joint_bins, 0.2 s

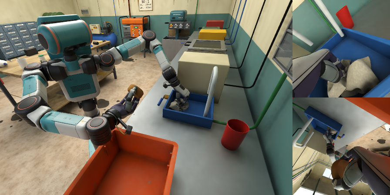R joints 89 -3 -83 49 -12 81 -76, 477 256 284, -45 69 57, -52 31 -79, 60, tips 14 11 122, 21 86 123, 4 86 123, -13 82 120, -28 82 106. L joints 46 113 -70 114 56 -36 71, 359 590 33, 3 -4 -100, -77 -64 0, 0, tips 15 -41 123, 22 -53 121, 4 -47 123, -12 -47 120, -28 -49 106. Torso joints 348. Camera 958 119 596, -78 29 -56, 38 93 -4

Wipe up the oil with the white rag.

128 128 128 128 128 128 128 126 128 128 128 128 128 128 128 128 128 128 128 128 128 128 128 128 128 128 128 128 128 128 1 128 128 128 128 128 128 128 128 128 128 128 128 128 128 128 128
